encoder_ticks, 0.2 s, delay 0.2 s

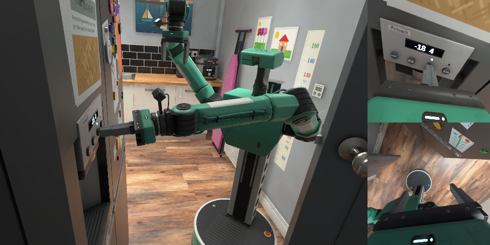R joints 168 42 -125 89 -37 115 -139, 403 -302 465, 0 0 -100, 0 -100 0, 110. L joints 118 -2 -127 50 -131 1 -88, 881 -144 327, 76 -63 -12, -63 -77 10, 0. Torso joints 579. Camera 1175 293 565, -77 -52 -37, -58 81 7
3962,2528,621,3063,1625,3359,469,110,3395,2022,605,2622,559,2055,1049,0,579

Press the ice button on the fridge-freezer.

3964,2531,622,3067,1625,3360,470,110,3395,2044,562,2603,570,2003,1055,0,578
